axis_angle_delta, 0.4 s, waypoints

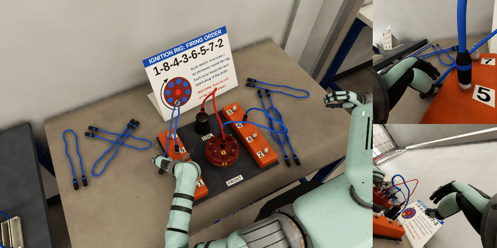R 361 -284 236, 51 71 -48, 24 42 87, 22, tips 12 22 104, 20 57 105, 5 57 105. L 523 334 38, 50 -16 -85, -56 -81 -17, 18, tips 11 -25 104, 20 -56 105, 5 -56 105. Base. Camera 5 449 1052, 52 -23 -83, -44 -90 -3

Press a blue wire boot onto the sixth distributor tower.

right position: 0.0 -0.1 0.0; gripper: 2.2; thumb: 0.0 0.0 0.0; index: 0.0 0.0 0.0; middle: 0.0 0.1 0.0
left position: 0.0 -0.2 0.0; rotation: 0.71 -0.11 0.69 0.3; gripper: 0.3; thumb: 0.2 -1.0 -0.3; index: 0.0 0.6 -0.1; middle: 0.0 0.5 -0.2
base: 0.0 0.0 0.0
